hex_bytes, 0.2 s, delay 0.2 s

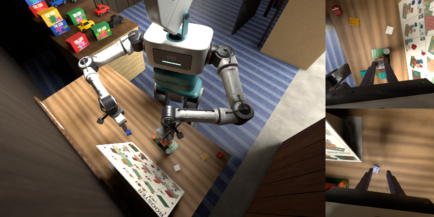R -287 856 424, 0 100 0, -68 0 73, 51. L 2 817 330, 1 100 1, -73 1 -68, 30. Base. Camera 938, -4 84 54, 100 4 0

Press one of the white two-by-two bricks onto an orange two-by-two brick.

800800800800800800993800800800800800800FD5800800800
